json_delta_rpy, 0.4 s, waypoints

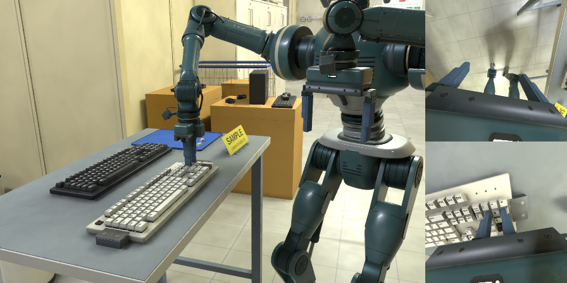R 430 -322 44, 0 0 -100, -92 -39 0, 21. L 489 170 228, 0 0 -100, 0 -100 0, 110. Base. Camera 1171 509 419, -68 -68 -28, -70 72 -3

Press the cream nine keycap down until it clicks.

{"right": {"position": {"x": 0.0, "y": 0.0, "z": 4.0}, "grip": 0.02}, "base": {"forward": 0.1, "left": 0.0, "turn_left": 0.0}}
